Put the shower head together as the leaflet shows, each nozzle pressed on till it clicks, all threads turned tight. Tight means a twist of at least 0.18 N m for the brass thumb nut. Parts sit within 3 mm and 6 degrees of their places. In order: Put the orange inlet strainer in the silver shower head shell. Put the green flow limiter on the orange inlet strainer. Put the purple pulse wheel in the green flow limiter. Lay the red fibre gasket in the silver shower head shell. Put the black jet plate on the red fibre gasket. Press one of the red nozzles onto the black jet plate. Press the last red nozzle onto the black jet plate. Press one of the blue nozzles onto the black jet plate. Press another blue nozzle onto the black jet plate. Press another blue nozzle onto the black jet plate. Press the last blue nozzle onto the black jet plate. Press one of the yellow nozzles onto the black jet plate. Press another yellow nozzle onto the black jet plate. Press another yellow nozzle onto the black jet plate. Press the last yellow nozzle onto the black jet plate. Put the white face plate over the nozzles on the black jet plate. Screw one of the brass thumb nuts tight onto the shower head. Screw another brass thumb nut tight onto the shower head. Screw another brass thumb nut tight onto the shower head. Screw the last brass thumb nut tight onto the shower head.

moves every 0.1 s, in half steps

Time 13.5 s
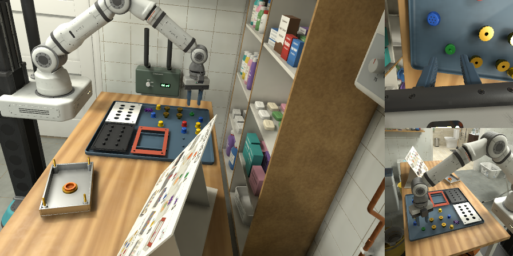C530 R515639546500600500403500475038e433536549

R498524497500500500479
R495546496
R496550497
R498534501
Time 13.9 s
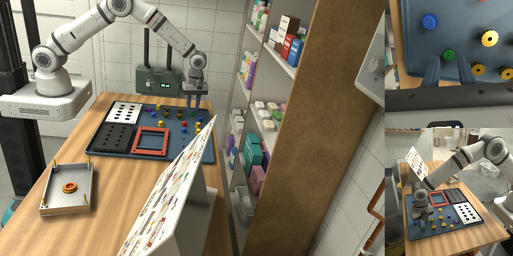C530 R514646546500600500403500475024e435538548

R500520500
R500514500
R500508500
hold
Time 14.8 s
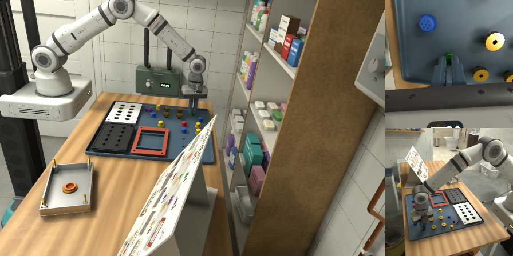C530 R514649546500600500403500475006e436540548

hold
hold
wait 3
R489470485
R479442466
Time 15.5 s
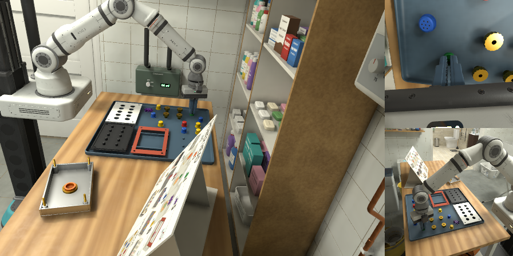C530 R514648545500600500403500475005e435539548

R461436442
R448450424
R442464413
R440470410
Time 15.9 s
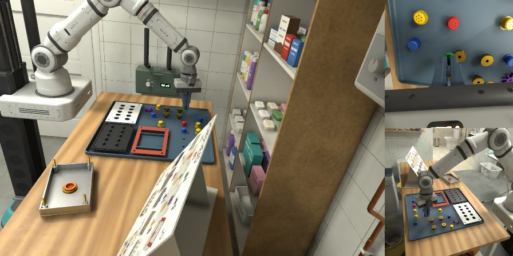C530 R504636530500600500403500475005e426529541

R439476408
R439480408
R438484406
R438486406
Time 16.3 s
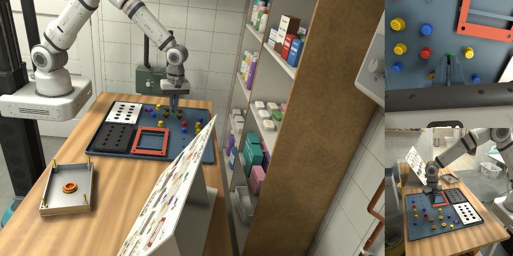C530 R491632510500600501403500475005e417522533

R438488406
R439490408
R438492406
R438494406
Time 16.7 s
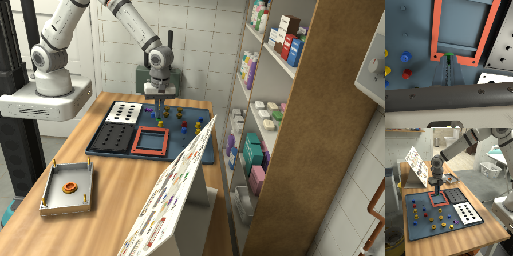C530 R478630491500600500403500475005e409519524

R438496406
R438496406
R438496406
R438498406
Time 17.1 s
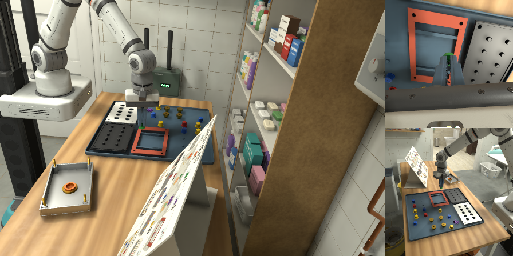C530 R465629471500600501403500475005e403519516

R438500406
R438500406
R440500405
R439502408
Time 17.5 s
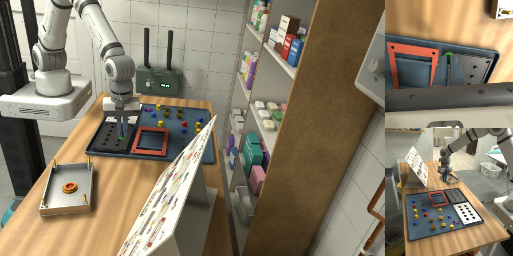C530 R452629451500600501403500475005e398520507

R439502408
R438504406
R438506406
R438508406
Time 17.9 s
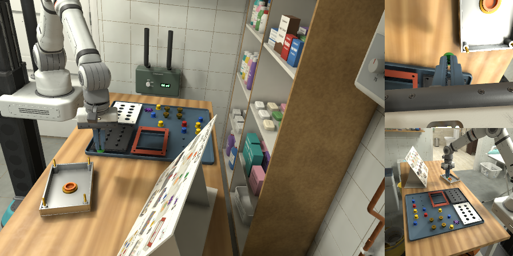C530 R440630431500600501403500475005e393525496

R439508408
R443510410
R451514424
R461514442
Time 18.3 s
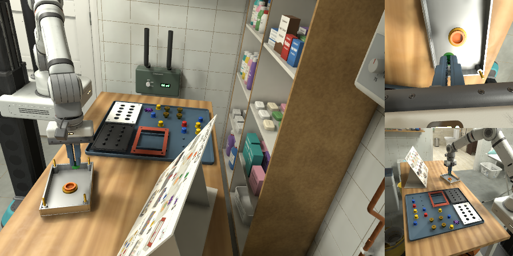C530 R428632412500600501403500475005e389532486

R478510469
hold
hold
R500498500
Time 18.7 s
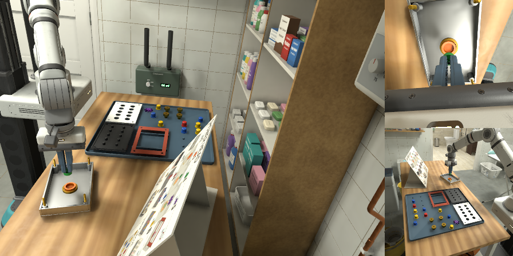C530 R425634409500600500403500475005e388534483

R500502500
R500522500
R501542502
R501550502
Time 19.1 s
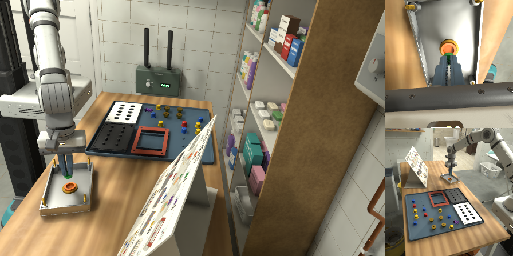C530 R425638408500600500403500475005e389535482

R501544502
R500534500
R500526500
R500518500
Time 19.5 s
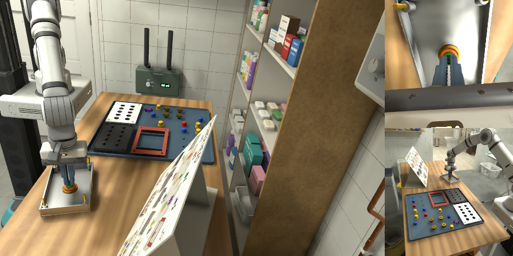C530 R425646409500600500403500475005e390539480

R500512500
R500508500
hold
hold
R500500500500500500510
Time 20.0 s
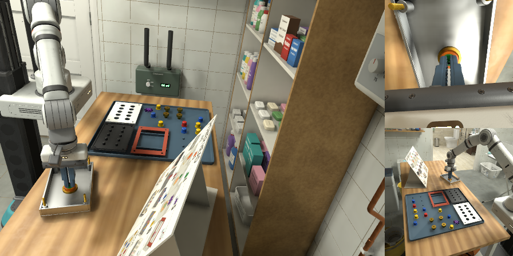C530 R425648409500600500403500475005e391539479

hold
hold
hold
hold
hold
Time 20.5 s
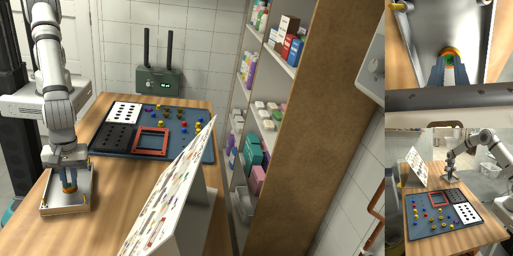C530 R425648409500600500403500475015e391539479

R500470509500498500531
R506440522500494500500
R515432551500488500500
R523446579500484500500
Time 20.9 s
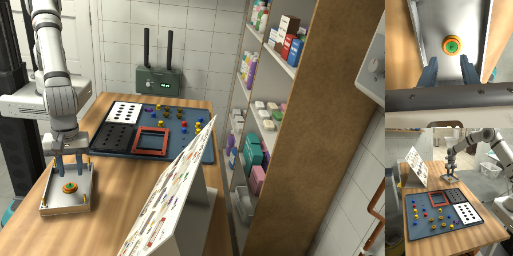C530 R426638414500600500404500471041e390533485

R528462595500482500500
R529472601500480500500
R528482603503480501500
R530486602502480499500
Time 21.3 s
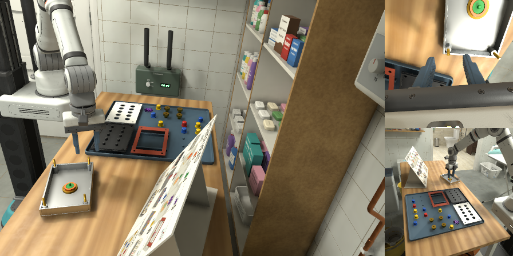C530 R432632434500600500409500458046e390521499

R528490603502482499500
R528494603500482500500
R531498604500480500500
R531498604500480500500
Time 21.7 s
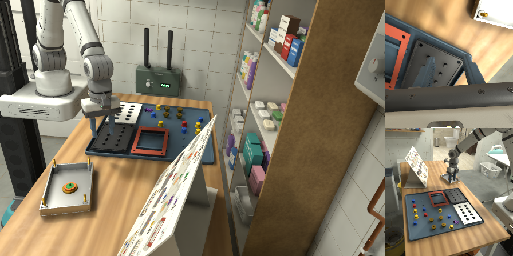C530 R438631457500600499416500445046e390514511

R528500603502480499500
R528502603503480501500
R530504602503480501500
R531504604500482500500
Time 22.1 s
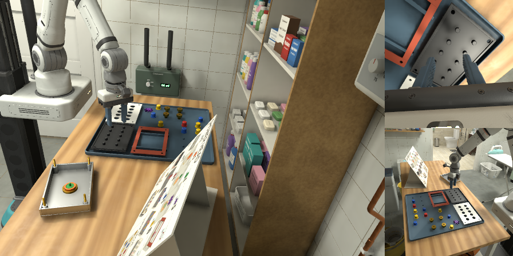C530 R445631478500600500425500434046e391511522

R529506605500482500500
R528506603502480499500
R530508602502480499500
R530508602502480499500
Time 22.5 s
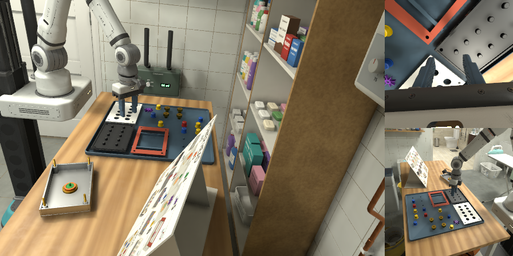C530 R451633500500600500435500424046e393509532

R529510605500480500500
R530512602500482500500
R530514602502482499500
R530514602502480499500
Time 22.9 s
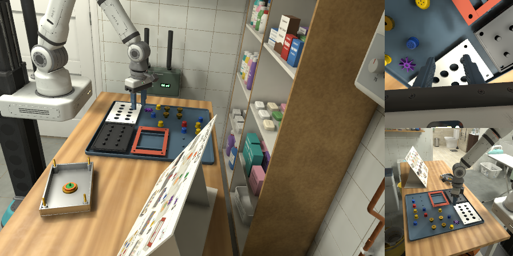C530 R457635522500600499446499416046e396509540

R529516601502480499500
R528518595502482499500
R524520580502484499500
R519520563500488500500
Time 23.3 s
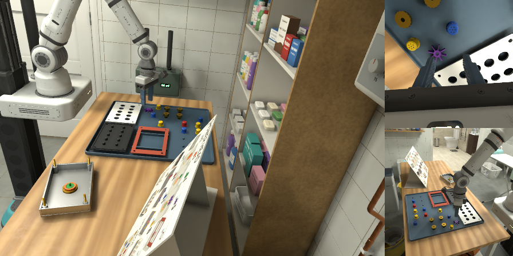C530 R462639542500600500458500409046e401510547

R511512535500492500500
hold
R500500500
hold
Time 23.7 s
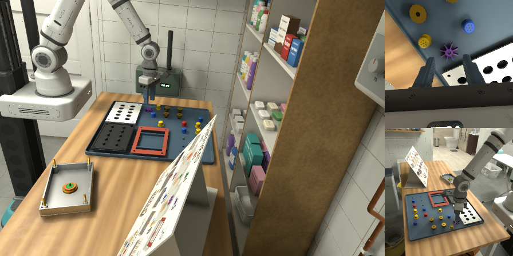C530 R464641547500600499462500408046e403511549

R500504500
R497524499
R497544499503500501500
R498546501
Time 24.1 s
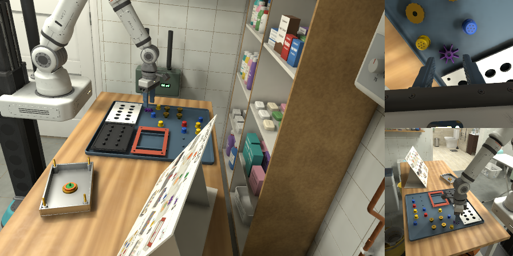C530 R464646547500600500462500408046e407513549

R500536500500500500500
R498522501
R500514500
hold
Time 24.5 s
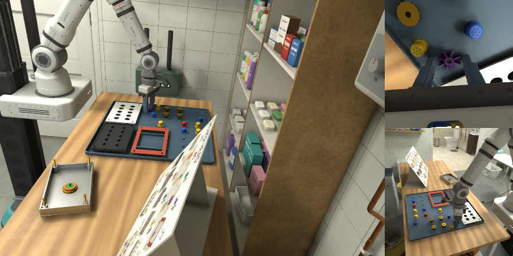C530 R463651547500600500462500408046e411516549

R500502500
hold
hold
R499500498500500500488
hold
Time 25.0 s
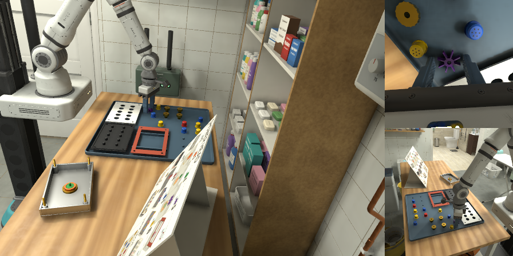C530 R463652547500600500462500408041e411516549

hold
hold
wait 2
R500466500
R499436494
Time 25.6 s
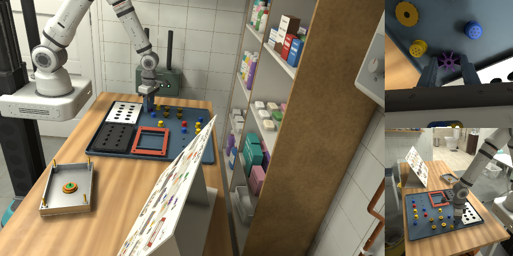C530 R464650547500600500461500408037e409515549

R487434461500506500500
R478456423500514500500
R474474400500520500500
R469482396500520500500
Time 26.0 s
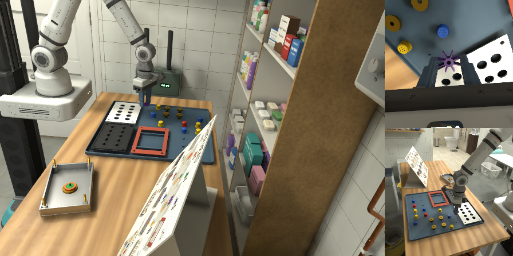C530 R460639533500600501454501411037e400510543

R469486396498520501500
R471490395498520501500
R471492395498520501500
R469492396498520501500
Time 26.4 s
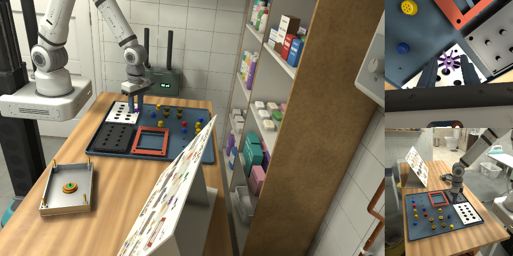C530 R454636511500600501441501419037e395509535

R470492393498520501500
R470494393500520500500
R471494395500520500500
R469496396498520501500
